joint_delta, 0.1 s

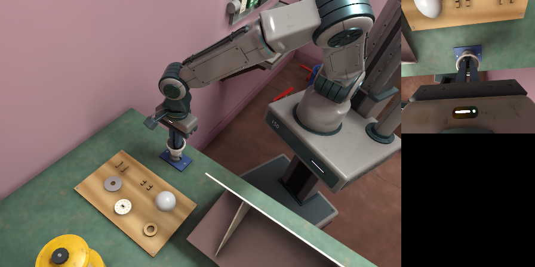R joints -19 40 -44 107 36 49 -66, 531 -120 87, -1 1 -100, 37 -93 -1, 7. Torso joints 494. Camera 791 342 738, -39 -53 -75, -85 52 9

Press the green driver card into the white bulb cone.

R499499500503499499500493
